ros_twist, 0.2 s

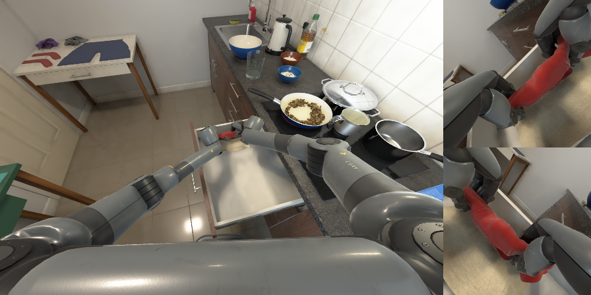R 703 -108 785, 4 2 -100, 91 42 5, 0, tips 17 42 121, 24 58 124, 6 58 124, -13 54 121. L 674 27 789, 10 0 -100, -100 -1 -10, 4, tips 18 -38 123, 25 -61 125, 6 -57 123, -13 -54 121. Base. Head -2 55. Camera 122 -2 1490, 57 -2 -82, -3 -100 0

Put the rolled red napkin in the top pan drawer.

right_twist: {linear: {x: -0.016, y: -0.005, z: -0.028}, angular: {x: -0.04, y: 0.09, z: 0.00}}
right_gripper: {position: 0.000}
right_thumb: {thumb_x: 0.000, thumb_y: 0.000, thumb_z: 0.000}
right_index: {index_x: 0.000, index_y: 0.000, index_z: 0.000}
right_middle: {middle_x: 0.000, middle_y: 0.000, middle_z: 0.000}
right_ring: {ring_x: 0.000, ring_y: 0.000, ring_z: 0.000}
left_twist: {linear: {x: -0.010, y: -0.001, z: -0.029}, angular: {x: 0.00, y: 0.07, z: -0.03}}
left_gripper: {position: 0.000}
left_thumb: {thumb_x: 0.000, thumb_y: 0.000, thumb_z: 0.000}
left_index: {index_x: 0.000, index_y: 0.000, index_z: 0.000}
left_middle: {middle_x: 0.000, middle_y: 0.000, middle_z: 0.000}
left_ring: {ring_x: 0.000, ring_y: 0.000, ring_z: 0.000}
cmd_vel: {linear: {x: 0.000, y: 0.000}, angular: {z: 0.00}}
head: {pan: 0.00, tilt: 0.00}
